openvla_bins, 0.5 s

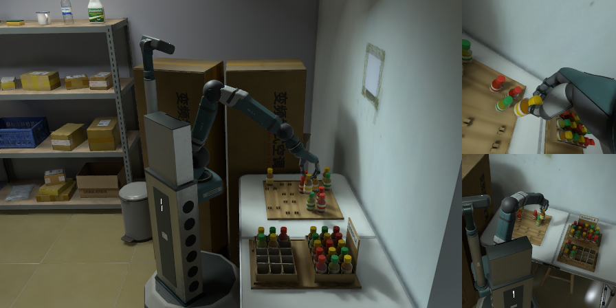R 353 97 1853, 2 91 41, 96 9 -26, 19, tips 15 29 124, 21 64 125, 4 63 125. Base. Camera 1063, -2 -91 -41

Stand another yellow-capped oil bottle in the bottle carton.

74 162 55 129 171 148 11 128 128 128 128 128 128 128 128 128 128 128 128
